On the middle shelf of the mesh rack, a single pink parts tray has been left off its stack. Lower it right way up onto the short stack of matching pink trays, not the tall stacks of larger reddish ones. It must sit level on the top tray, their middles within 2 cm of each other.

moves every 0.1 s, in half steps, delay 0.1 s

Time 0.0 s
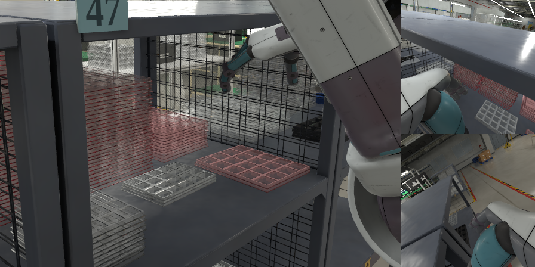C517 R602517545459553575590509543119t521486652i530630654m506630655e705470514 L532544486490579561599500516119t521513652i530370654m506370654e505466368

hold
L496506494494502498500
L491516485486504492500
L485528474477510483500
L483538464468516473500e442556462
L478542454464524467500e429578448
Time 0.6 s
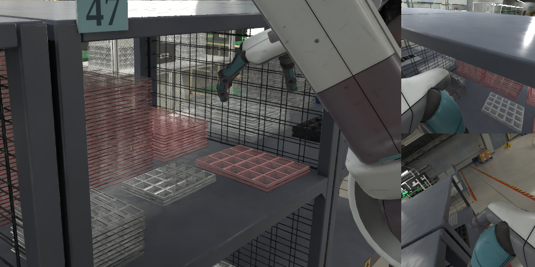C517 R602517545459553574590509543119t521486652i530630654m506630655e705470514 L530551479507589544599488508119t521514652i530370654m506370654e498473363

L476538444464532463500e427596432
L473530432469542461500e440604407
L468518421477548462500e451616392
L464510411486552468500e465622383
L458506406494554473500
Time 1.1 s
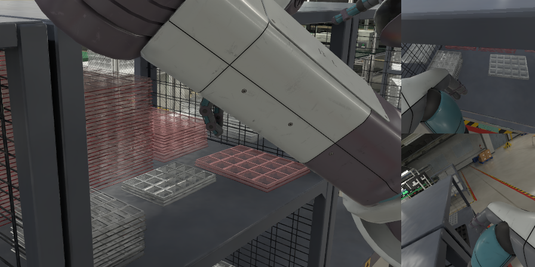C517 R602517545459553574590509543119t521486652i530630654m506630655e705470514 L524557460545588515588458479119t521514652i530370654m506370654e483502338

L454504404502556479500
L452504403508556486500
L451506407517556492500
L452510410525554498500
L452516414532552503500
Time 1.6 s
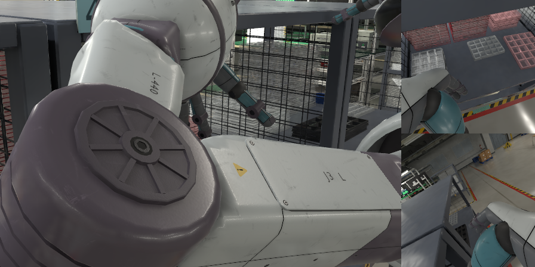C517 R602517545459553574590509543119t521486652i530630654m506630655e705470514 L512558434558582498561455434119t521514652i530370654m506370654e486540308

L451518422538550508500
L453522436543546512500
L457526449547542518500
L463530460545536522500
L469530471541528522500e555590467
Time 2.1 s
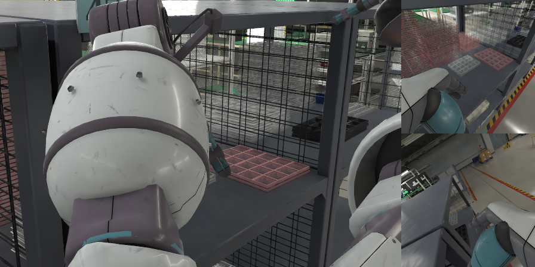C517 R602517545459553574590509543119t521486652i530630654m506630655e705470514 L500565418548587510530495405119t521514652i530370654m506370654e501574292

L477526482533522520500e544568478
L487522490524516515500e535548484
L493514497514510508500e518528494
L496508500505504504500e505512498
Le500502500
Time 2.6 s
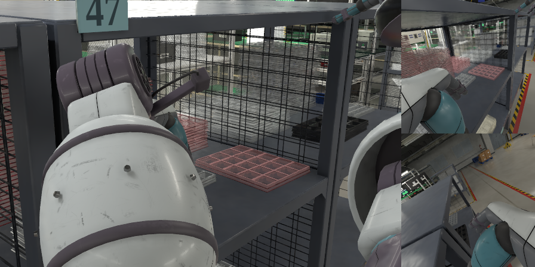C517 R602517545459553575590509543119t521486652i530630654m506630655e705470514 L495570416539589522517517403119t521514652i530370654m506370654e509586288

hold
hold
R500500500
R500494500e503494493 L500500500
R500488500e504486486 Le506494496
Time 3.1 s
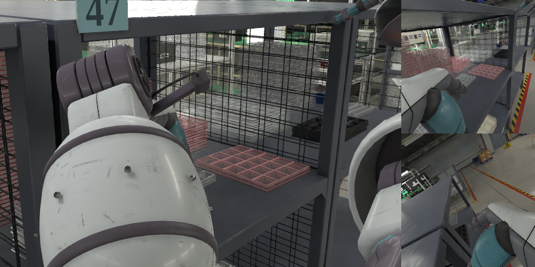C517 R602516545459553575590509543119t521486652i530630654m506630655e705470514 L495570416539589522517516403119t521514652i530370654m506370654e509586288

R501482498e504478486 Le509492495
R501476498e503472488 L501502498e511488494
R501472498e503468488 L500502500e513486495
R500470500e503464488 Le514484493
R500466500e502460486 Le516480494
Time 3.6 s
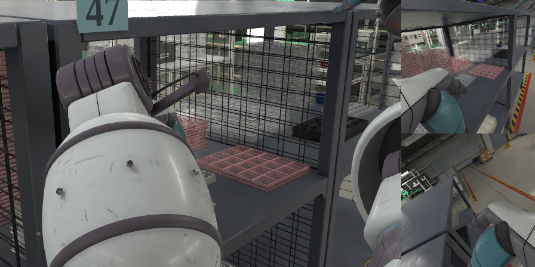C517 R602510545459553575590509543119t521486652i530630654m506630655e705462510 L496570416539589522517516403119t521514652i530370654m506370654e511582287

R500460500e502456486 Le517478492
R501458498e504454486 L500502500500500500500e517478492
R501458498e504454486 Le518476493
R500458500e504454486 Le517476492
R499456502e501454487 Le516476494
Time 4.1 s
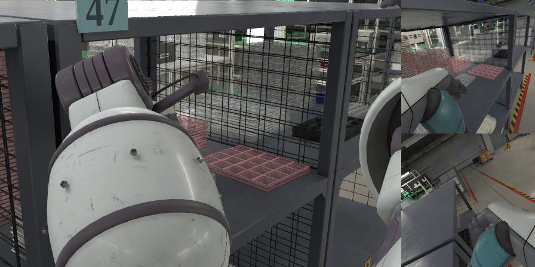C517 R602497545459553575590509543119t521486652i530630654m506630655e706450506 L496570416540589522517516403119t521514652i530370654m506370654e516576285

R500456500e501454487 Le516474494
R500458500e501452487 Le516474494
R500462500e501450487 Le516472494
R500466500e500454489 L500498500e513474495
R500470500e500462489 Le511476496
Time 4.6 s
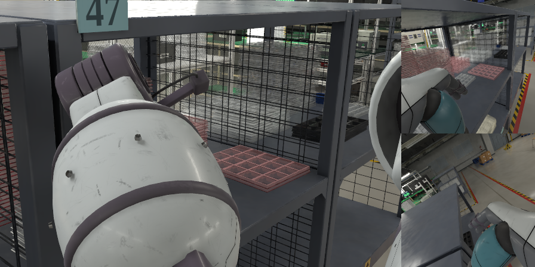C517 R602487545459553575590509543119t521486652i530630654m506630655e706437503 L496570416540589522517516403119t521514652i530370654m506370654e519569283

R499476502e499468491 Le509482495
R499482502e499474493 Le508486497
R498486499e499480493
R498492499e498488495 L500496500
Re499494497 L500498500
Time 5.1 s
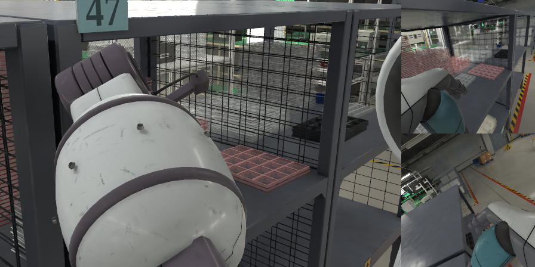C517 R602483545459553575590509543119t521486652i530630654m506630655e706431501 L496570416540589522517516403119t521514652i530370654m506370654e521565283

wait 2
L500498500
Lt500502500i500497499m500499500
Lt500511496i500489495m500492496
R500500500 Lt500520489i500480488m500487491
Lt500525483i500476482m500477483
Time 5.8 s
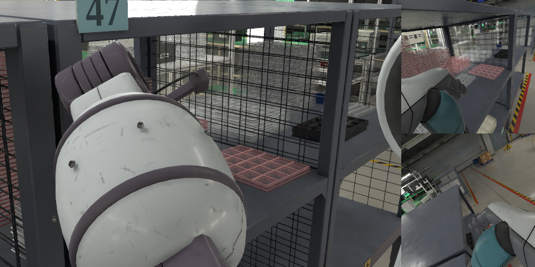C517 R602483545459553575590509543119t521486652i530630654m506630655e706431501 L496570416540589522517516403119t521520650i530365652m506365652e521565283

Lt501520484i500480481m500477482
Lt500511489m500484487
Lt496505495i500494494m500492493
Lt499502497
Lt500500499i500500501m500501501
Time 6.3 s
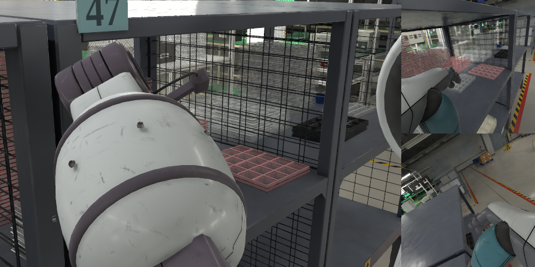C517 R602483545459553575590509543119t521486652i530630654m506630655e706431501 L496570416540589522517516403119t520544631i530340631m506340632e521565283

L498506499507502503500t502495502i500505504m500506505
L497516497516508509500t501493507i500508507m500509508
L495532496526514515500t500489509i500510509m500511509
L496542498534516523500t500488509i500511509m500511509
L500554511541518531500t500490507i500505504m500505504
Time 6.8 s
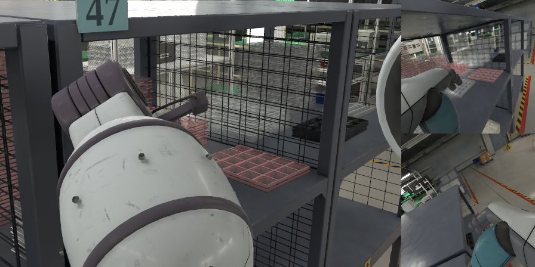C517 R602483545459553575590509543119t521486652i530630654m506630655e706431501 L495574416534588532508531405119t521535638i530349639m506350641e530577283

L506562527544520539500i500505504m500505504e564604529
L515566546542522544500t500498503i500502501m500501500e555602539
L524566560539522547500t500510494i500500501e546598550
L532562572535524550500t500506496i500502502m500501501e535590556
L540560578529524554500t500501498
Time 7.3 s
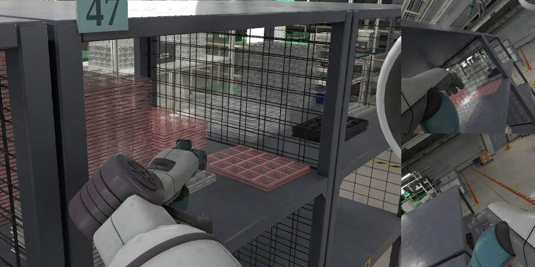C517 R602483545459553575590509543119t521486652i530630654m506630655e706431501 L498592430509577563468562428119t522534641i530354644m506355645e543604295

L546556581526524557500
L550552580522526555500t500496502
L553550579518528555500t500495503i500504501m500502501
L556548578514530558500t500487506i500510504m500506502
L558546577512530558500t500499501i500499500m500499500
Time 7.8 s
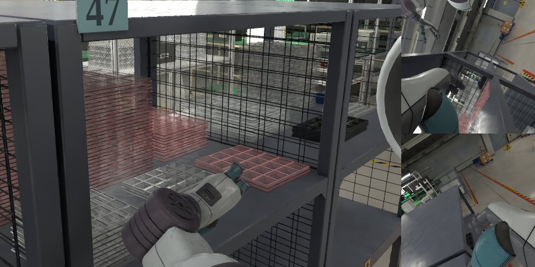C517 R602483545459553575590509542119t521486652i530630654m506630655e705431501 L510605451491564576428548451119t522527644i530359646m506358647e545619310

L560544578509530556500m500498499
L563542577506528557500t500505498
L563540577504528556500
L563540577501526555500i500500499
L563542577498524556500e469528574
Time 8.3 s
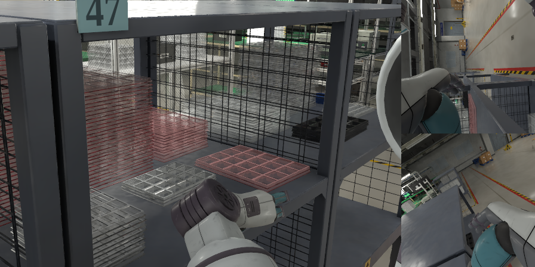C517 R602483545459553575590509542119t521486652i530630654m506630655e705431501 L528617475481548585402500479119t521527644i530357646m506357646e537626325

L563542577496522555500e477534584
L564540580495520552500e482534592
L562540579491520551500e484534604
L562538579490520550500e488532615
L560534582486518548500e490528626
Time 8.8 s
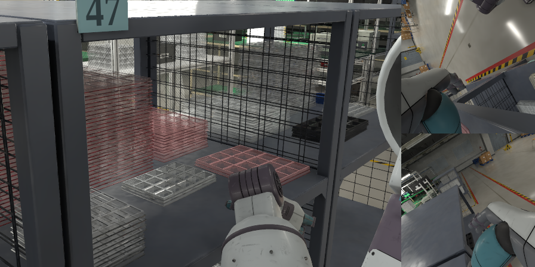C517 R602483545459553575590509542119t521486652i530630654m506630655e705431501 L545627496476541588412452499119t521527644i530357645m506357646e533635351

L559530586484518548500e489522637
L558528588482518547500e490514646
L557526590480520546500e491506653
L551520594478520545500e491494659
L548518597477520543500e494482661
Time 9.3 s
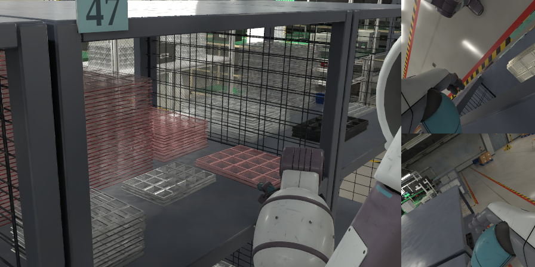C517 R602483545459553575590509542119t521486652i530630654m506630655e705431501 L559634518474542587439423519119t521527644i530357645m506357646e531638389

L540514595476520540500e496472651
L534510588478518536500e500466637
L526504576482516532500e502466616
L521502563485512526500
L514498548488510519500
